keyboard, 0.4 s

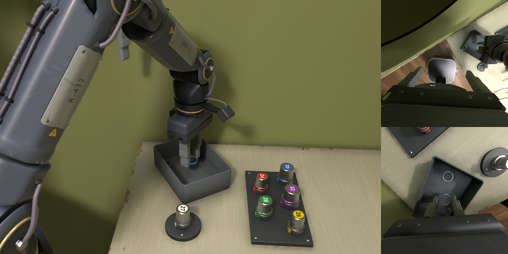R 1 531 695, 0 100 0, -53 -1 -84, 32. L -181 300 772, 0 100 0, 78 0 -62, 110. Camera 586, 0 54 84, 100 0 0

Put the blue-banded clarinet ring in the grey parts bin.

R> f30 x32
